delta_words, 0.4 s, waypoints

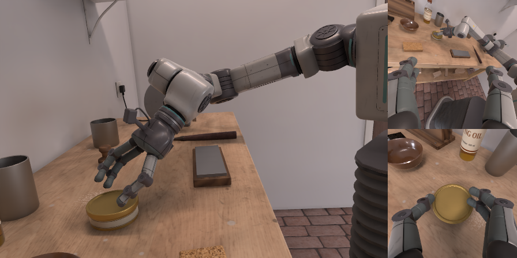R -164 223 476, -66 64 -41, -61 -13 78, 64, tips 0 -43 146, 12 39 147, -12 36 147. L 313 -20 341, -75 46 47, 30 -41 86, 126, tips 0 75 145, 12 -74 147, -12 -74 147. Camera 1168, -2 25 97, 100 7 0

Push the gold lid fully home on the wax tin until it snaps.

R right 37 up 69 away 21 tipaway 0 open 50t500476499i500528500m500531499 L right 4 up 2 away 2 tipaway 0
